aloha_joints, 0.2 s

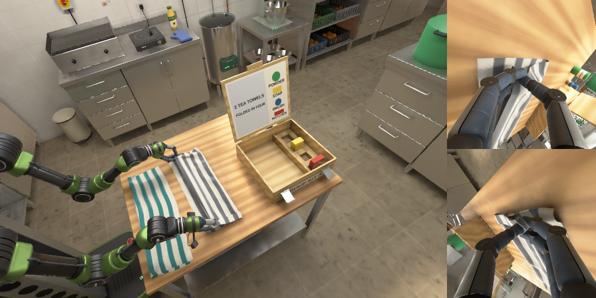R joints 13 10 114 -7 -48 -162, 668 -352 51, 61 -5 -79, -71 41 -57, 0, tips 0 -5 145, 12 7 147, -12 2 146. L joints -18 13 109 -30 -51 -145, 686 93 49, 61 -4 -79, 78 21 59, 0, tips 0 3 144, 12 0 145, -12 -7 148. Torso joints 497. Base. Camera 609 -722 952, 26 59 -76, 85 -52 -11
[-0.310, 0.235, 1.904, -0.531, -0.887, -2.525, 0.00, 0.000, 0.003, 0.144, 0.012, 0.000, 0.145, -0.012, -0.007, 0.148, 0.225, 0.181, 1.987, -0.114, -0.837, -2.823, 0.00, 0.000, -0.005, 0.145, 0.012, 0.007, 0.147, -0.012, 0.002, 0.146, 0.497, 0.000, 0.000, 0.000]

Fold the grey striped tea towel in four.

[-0.315, 0.193, 1.923, -0.544, -0.870, -2.506, 0.00, 0.000, -0.015, 0.133, 0.012, 0.013, 0.138, -0.012, 0.012, 0.139, 0.230, 0.137, 2.005, -0.109, -0.813, -2.828, 0.00, 0.000, 0.013, 0.134, 0.012, -0.012, 0.138, -0.012, -0.012, 0.138, 0.497, 0.000, 0.000, 0.000]
